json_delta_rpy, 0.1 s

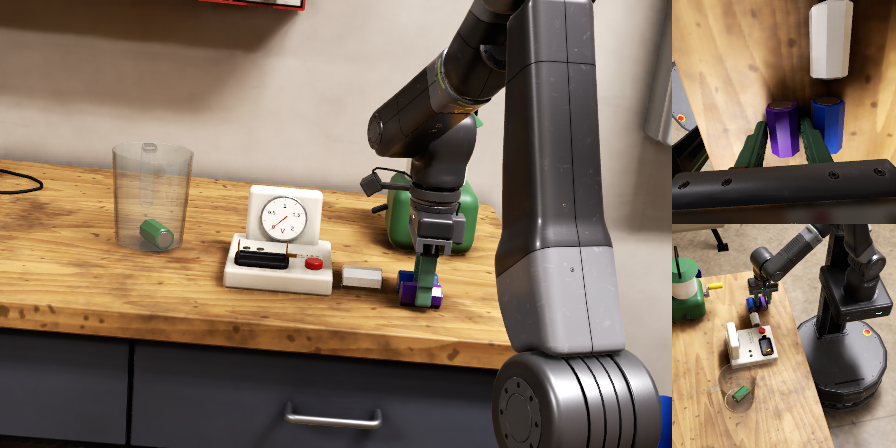R 150 -457 21, 0 0 -100, 0 -100 0, 37. Camera 336 826 490, -4 -96 -29, -99 2 10

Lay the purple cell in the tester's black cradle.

{"arm": {"grip": 0.00}}
